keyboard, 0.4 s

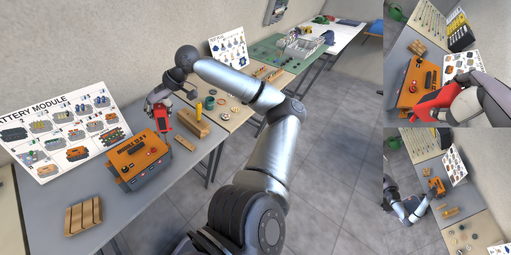R -106 355 369, -1 100 0, -98 -1 -18, 35, tips 14 14 104, 17 62 105, 3 62 105, -11 62 102. Base. Head -48 49. Camera 646, 0 75 66, 100 0 0

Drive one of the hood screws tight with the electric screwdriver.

> x15 ring -1 -1 0
